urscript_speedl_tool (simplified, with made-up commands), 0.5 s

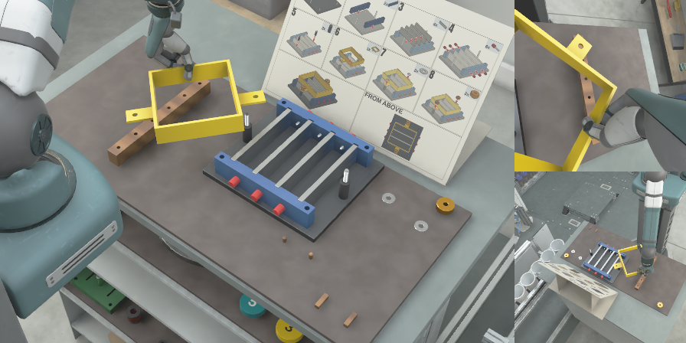R -125 966 1136, 62 78 4, -78 61 9, 0, tips 39 50 116, 21 42 117, 5 40 64. Base. Camera 1079, 0 74 67, 100 0 0

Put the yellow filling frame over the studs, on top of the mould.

speedl(in_tool([0.071, -0.199, 0.128, 0.06, 0.41, 0.67]), a=5)
rq_move(255)
set_thumb([0.000, 0.000, 0.000])
set_index([0.000, 0.000, 0.000])
set_middle([0.000, 0.000, 0.000])
set_base([0.000, 0.000, 0.000])
